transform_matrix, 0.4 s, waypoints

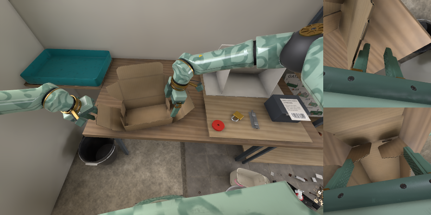R 513 -107 77, 0 20 -98, -100 -4 -1, 101. L 522 232 52, 23 -27 -93, -24 91 -33, 29. Base. Head -9 54. Camera 144 -10 584, 58 -9 -81, -15 -99 0
right matrix: 0.037 -0.999 -0.001 0.513 -0.978 -0.037 0.204 -0.107 -0.204 -0.007 -0.979 0.077; gripper: 0.101
left matrix: -0.943 -0.238 0.234 0.522 -0.299 0.914 -0.274 0.232 -0.149 -0.328 -0.933 0.052; gripper: 0.029
base: 0.000 0.000 0.000
head: -0.151 0.950

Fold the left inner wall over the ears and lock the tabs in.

right matrix: 0.044 -0.999 -0.012 0.515 -0.979 -0.045 0.197 -0.108 -0.198 0.003 -0.980 0.068
left matrix: -0.979 -0.089 0.181 0.531 -0.142 0.944 -0.299 0.177 -0.144 -0.318 -0.937 0.090
